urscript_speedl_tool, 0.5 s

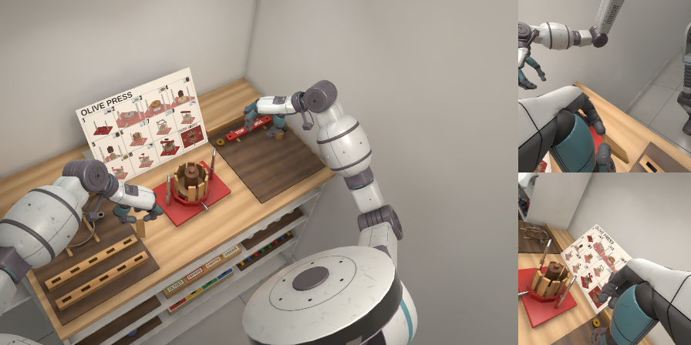R 182 1169 1028, -16 99 5, -94 -17 29, 45, tips 22 25 153, 34 90 155, 9 91 154. L -159 1225 684, 1 100 0, -96 1 -28, 8, tips 24 -38 133, 26 -75 136, 9 -56 78. Base. Camera 1430, 12 80 58, 99 -15 0

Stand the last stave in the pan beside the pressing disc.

speedl(in_tool([0.000, 0.000, 0.000, 0.00, 0.00, 0.00]), a=5) # right
rq_move(158) # right
set_thumb([0.000, 0.000, 0.000]) # right
set_index([0.000, 0.000, 0.000]) # right
set_middle([0.000, 0.000, 0.000]) # right
speedl(in_tool([-0.169, -0.167, -0.012, -0.01, 0.03, 0.68]), a=5) # left
rq_move(255) # left
set_thumb([0.000, 0.000, 0.000]) # left
set_index([0.000, 0.000, 0.000]) # left
set_middle([0.000, 0.000, 0.000]) # left
set_base([0.000, 0.000, 0.000])
